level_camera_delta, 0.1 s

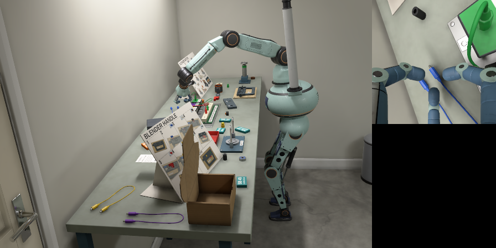R -91 713 2400, -17 80 57, 22 60 -77, 30, tips 0 -23 133, 20 11 132, -20 11 133. Base. Camera 1629, -3 34 94, 100 9 0

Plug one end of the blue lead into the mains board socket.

R497503501500500500500i500500500m500500500 B500500500
